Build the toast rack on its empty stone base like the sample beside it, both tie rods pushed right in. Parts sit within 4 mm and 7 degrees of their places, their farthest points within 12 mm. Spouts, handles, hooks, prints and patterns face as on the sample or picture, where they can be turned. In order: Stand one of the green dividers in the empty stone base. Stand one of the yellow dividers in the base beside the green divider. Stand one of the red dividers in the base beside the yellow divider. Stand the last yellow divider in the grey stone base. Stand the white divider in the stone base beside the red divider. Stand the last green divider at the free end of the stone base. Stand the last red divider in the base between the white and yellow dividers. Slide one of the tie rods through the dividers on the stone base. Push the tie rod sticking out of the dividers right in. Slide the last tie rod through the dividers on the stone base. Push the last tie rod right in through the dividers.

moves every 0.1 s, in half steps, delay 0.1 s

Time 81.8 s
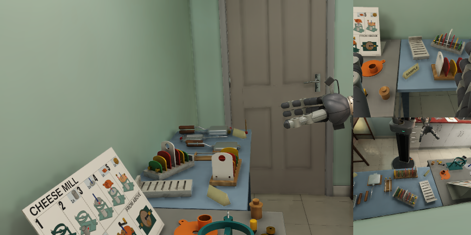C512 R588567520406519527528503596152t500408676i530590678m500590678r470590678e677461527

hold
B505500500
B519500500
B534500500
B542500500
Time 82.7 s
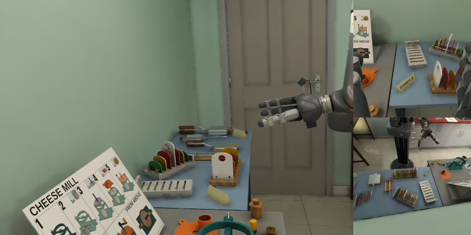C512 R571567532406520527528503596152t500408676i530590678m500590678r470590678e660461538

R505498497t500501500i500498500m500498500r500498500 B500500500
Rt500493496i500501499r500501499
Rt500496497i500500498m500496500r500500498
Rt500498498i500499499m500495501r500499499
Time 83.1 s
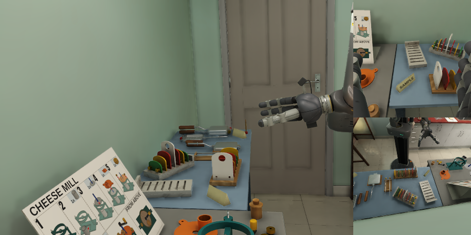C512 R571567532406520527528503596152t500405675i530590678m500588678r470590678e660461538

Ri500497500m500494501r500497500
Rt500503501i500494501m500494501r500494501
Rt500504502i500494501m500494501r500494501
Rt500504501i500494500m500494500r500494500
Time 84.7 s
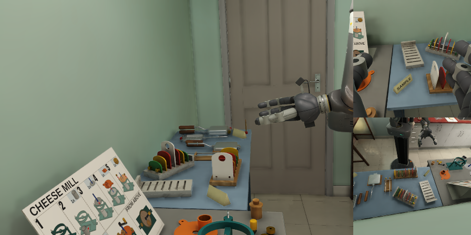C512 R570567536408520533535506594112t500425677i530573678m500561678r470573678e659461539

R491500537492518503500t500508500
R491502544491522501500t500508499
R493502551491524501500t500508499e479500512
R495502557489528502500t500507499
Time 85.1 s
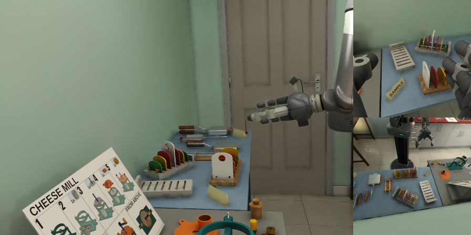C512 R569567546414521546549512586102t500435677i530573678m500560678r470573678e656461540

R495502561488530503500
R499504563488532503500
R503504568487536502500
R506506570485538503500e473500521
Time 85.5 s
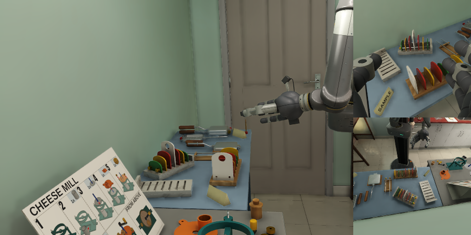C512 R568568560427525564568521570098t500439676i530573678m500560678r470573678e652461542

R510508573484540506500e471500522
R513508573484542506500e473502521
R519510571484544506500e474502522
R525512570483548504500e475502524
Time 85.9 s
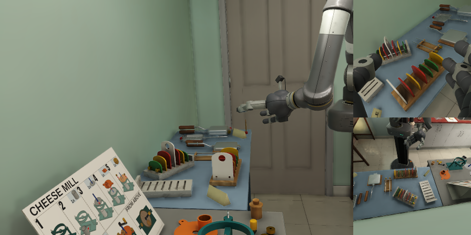C512 R572570577449531580585531542098t500439676i530573678m500560678r470573678e646461547

R530514569482550505500e474500525
R532514565481550508500e473500528
R536516560482552510500e474502530
R539518554481554508500e475504531
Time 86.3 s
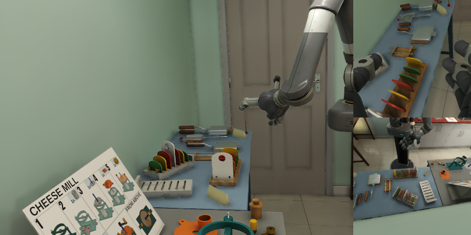C512 R579574591480541589592540502098t500439676i530573678m500560678r470573678e640461553

R541520547483554507500e476502536
R542518541482554510500e477502537
R542518534482556510500e480500538
R540520526481558511500e480502538
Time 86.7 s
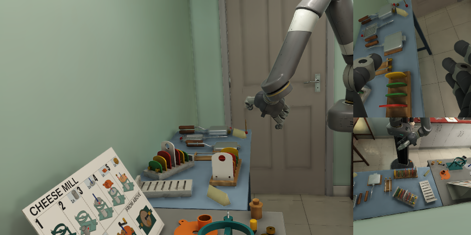C512 R589578600514553584581543460098t500439676i530573678m500560678r470573678e635462561

R536522517481560511500e479502541
R531520510481560511500e481502544
R528520505481560511500e484504544
R522520500482562512500e486504543
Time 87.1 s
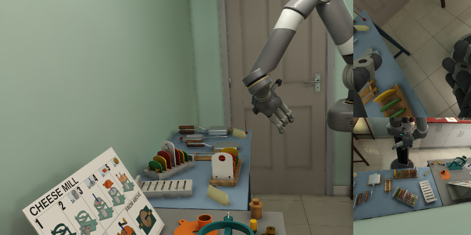C512 R597583602543566562550540423098t500439676i530573678m500560678r470573678e631462570

R514518495485562513500e484504544
R506518491485564513500e485504546
R497518488485566513500e488506547
R488516486485566513500e491508547
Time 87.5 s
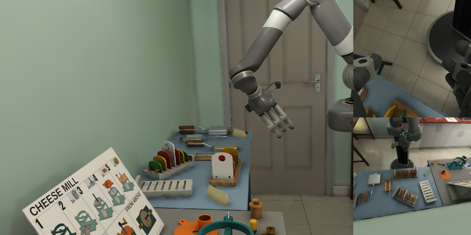C512 R599588599558576528503533405098t500439676i530573678m500560678r470573678e627464580

R481514486485564513500e491506547
R473510489486564512500e494506548
R465506495488566511500e494506548
R458504499488564511500e498508547
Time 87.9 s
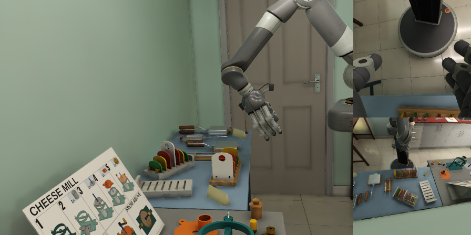C512 R593590596556582491454522414098t500439676i530573678m500560678r470573678e625465590

R453500502488562511500e500506546
R451496506487560509500e501508545
R448494513488558508500e503508544
R446492520488554508500e505508543
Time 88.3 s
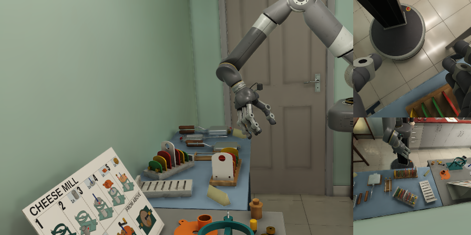C512 R582589596539583461419511442098t500439676i530573678m500560678r470573678e625467600

R446488524487552506500e506506542
R448486530487550506500e507506539
R450486534487548506500e509506538
R454484536489544505500e511504534
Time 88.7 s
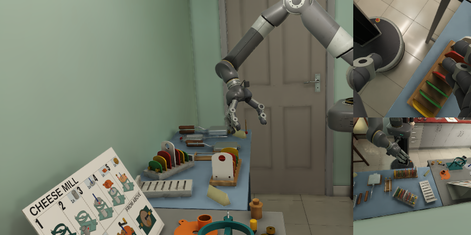C512 R569586602517580442403504476098t500439676i530573678m500560678r470573678e626469608

R457482536489540505500e511504531
R460482537489536505500e510504529
R465484538491532504500e510504525
R469484536491530504500e510504522
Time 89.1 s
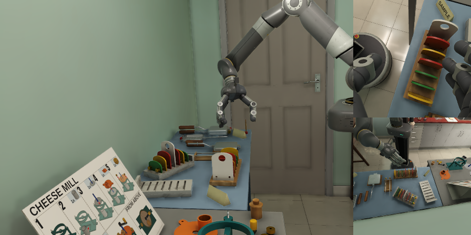C512 R559582610497575434400500504098t500439676i530573678m500560678r470573678e628470615

R474486532492526503500e511502519
R479488529493522504500
R482488527493518504500
R485490524495516503500
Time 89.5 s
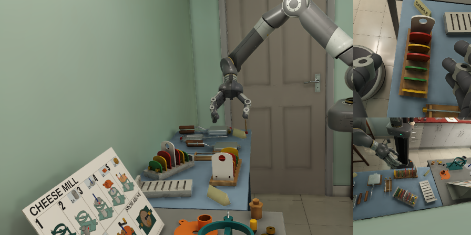C512 R554579617484571431402499521098t500439676i530573678m500560678r470573678e630471619

R488492518497512502500
R492494510498508501500
hold
R501500502
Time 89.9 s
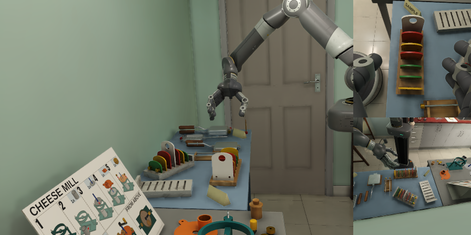C512 R552578619479570431404498528098t500439676i530573678m500560678r470573678e630471620

R501500502
hold
hold
R498516501t500502500
R498538501498500501500
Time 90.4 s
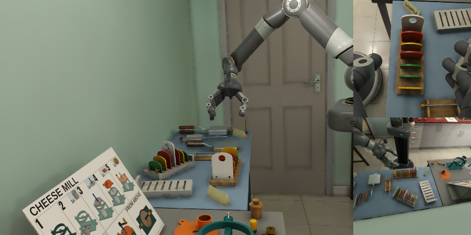C512 R552578620479570431404498528098t500439676i530573678m500560678r470573678e630471620

R497566502
R495588503497500499500
R495598503
R497600502
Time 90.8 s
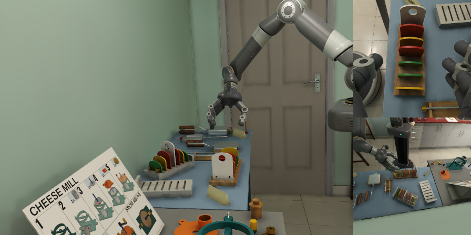C512 R551594620479568430404499527097t500440676i530573678m500560678r470573678e622481627

R498594501
R498584501501502502500
R500566500
R503550501
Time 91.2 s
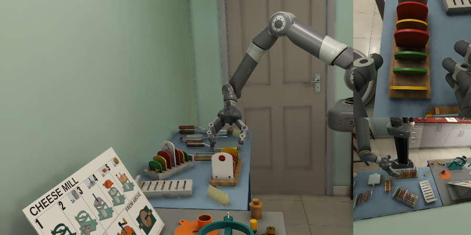C512 R550614620479568430404499528097t500440676i530573678m500560678r470573678e616492633

R501532502
R500520500
R500510500
hold
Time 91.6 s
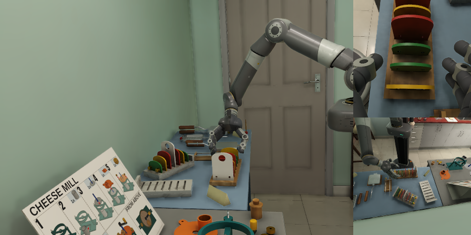C512 R550621620478568430404498528097t500440676i530573678m500560678r470573678e615495634

hold
R500498500
hold
hold
R500512500
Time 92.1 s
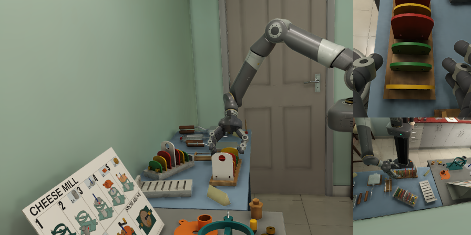C512 R550621620478568430404498528097t500440676i530573678m500560678r470573678e615495634

R500524500
R500532500
R502534499
R501528497
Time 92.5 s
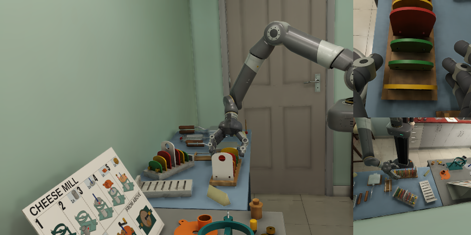C512 R550626620479568430404498528097t500440676i530573678m500560678r470573678e613500636

R499516498
R500508500
hold
hold
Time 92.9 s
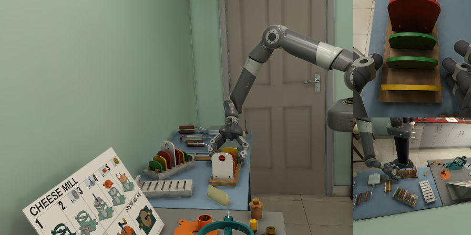C512 R550630620478568430404498528097t500440676i530573678m500560678r470573678e613502637

Rt500507500m500493500
hold
Rm500493500
Rt500505499m500493500
Rm500493500
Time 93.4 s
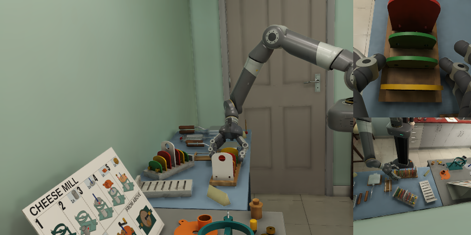C512 R550630620478568430404498528083t500446676i530573678m500553678r470573678e613501637

Rm500494500
Rt500503499m500493499
Rt500505499
Rt500507499
Rt500508500
Rm500494500
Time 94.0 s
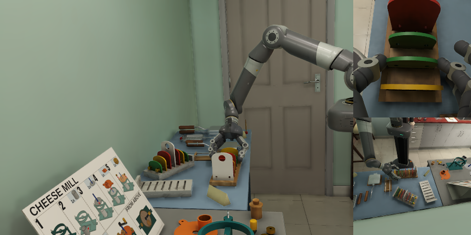C512 R550630620478568430404498528078t500449675i530573678m500550678r470573678e613501637

Rt500507501
R500496500
R500482500
R497464499
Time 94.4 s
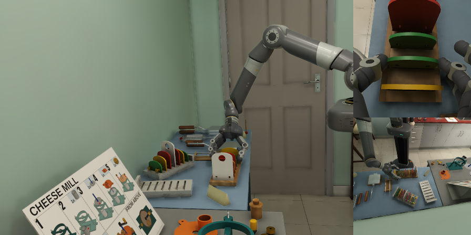C512 R551629620478568430404498528078t500450676i530573678m500551678r470573678e613501636

R492440496500504500500e512456475
R482420488500508500500e515444466
R463416477500516500500e517440457
R445424465500524500500
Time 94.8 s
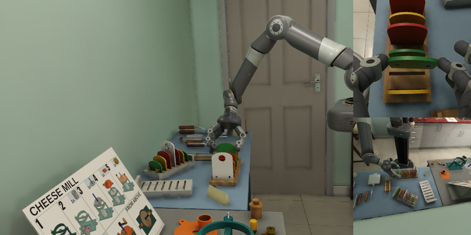C512 R546612617473569432406498535078t500451676i530573678m500552678r470573678e617489629

R429440456501532502500
R419456451501536502500
R418470449501538502500
R418482449502538503500
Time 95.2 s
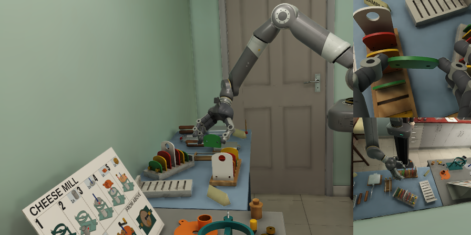C512 R531602609459569440416497555077t500451676i530573678m500552678r470573678e618482620

R418490449504538502500
R417496448504538502500
R414502447502538503500
R415506449502538503500e473508449
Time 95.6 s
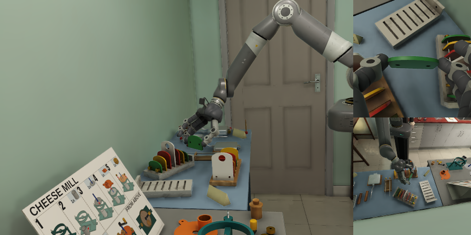C512 R510601596441569458438495578077t500451676i530573678m500552678r470573678e614479607

R415510449504540502500
R415512449504540502500
R418516449504538502500
R420520453504536502500
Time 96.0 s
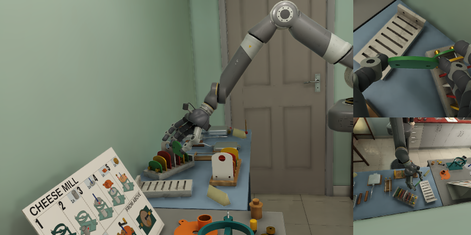C512 R493603586432569475459494591077t500451676i530573678m500552678r470573678e608482598

R423524453504536502500
R420524453504536502500
R418528449504536502500
R415534449504538502500
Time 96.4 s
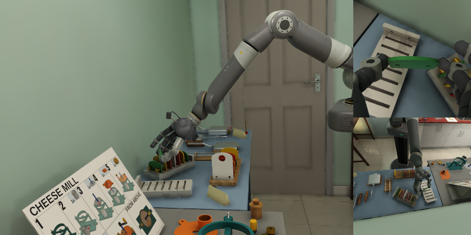C512 R474608575428569497488492599077t500451676i530573678m500552678r470573678e598495573

R420538450504534502500
R431542455505528504500
R452540472503522505500e477586448
R473538482502512503500e486560476
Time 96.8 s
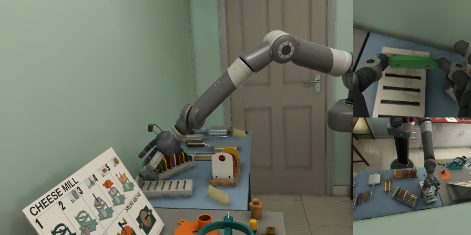C512 R460617566428568514510491599077t500451676i530573678m500552678r470573678e591514557

R488530496501506502500
R496526501501502502500
R498516501
R500506500
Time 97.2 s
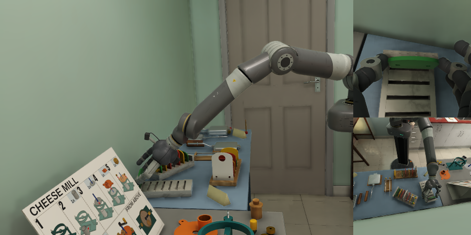C512 R458622565428568516513490599077t500451676i530573678m500552678r470573678e590520555

hold
hold
hold
R502504499
R502506499
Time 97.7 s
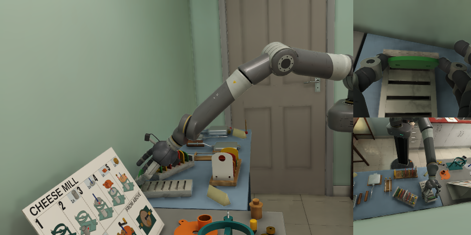C512 R458623565428567516513490599077t500451676i530573678m500552678r470573678e590521555

R502510499
R499510498
R499508496
R499504496
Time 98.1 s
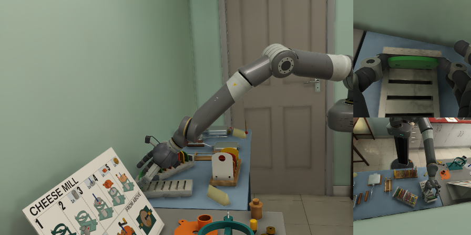C512 R458625564428567516512490599077t500451676i530573678m500552678r470573678e590523554

R500506500493500500500
R501510504488500501500
R502510506488500501500
R502510503493498500500
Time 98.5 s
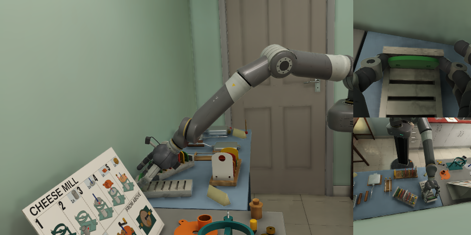C512 R458627565428568512513496599078t500451676i530573678m500552678r470573678e589523557

hold
R501502502498500501500
hold
hold
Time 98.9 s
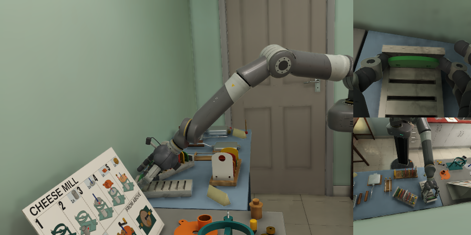C512 R458627565427568510512498599078t500451676i530573678m500552678r470573678e589523557

Rt500490500m500507500
hold
Rt500490500m500507500
Rt500490499m500506500
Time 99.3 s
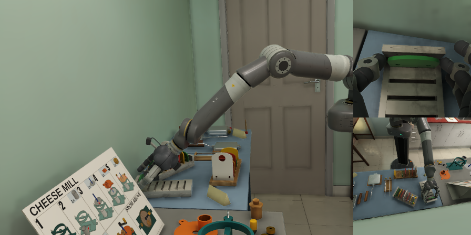C512 R458628565427568510512498599092t500443676i530573678m500558678r470573678e589523557

Rt500495500m500503500
Rt500498500m500501500
Rt500501500
hold
Rt500502500
hold
Rt500502500
hold
R500496500
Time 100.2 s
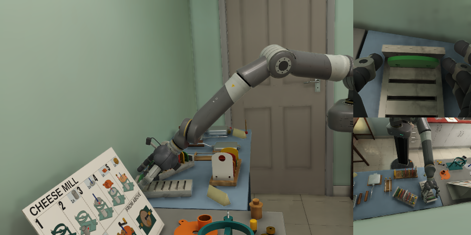C512 R458627565427568510512498599097t500440676i530573678m500561678r470573678e589523557

R501482502
R502460503
R510432508500496500500
R521414513499492498500
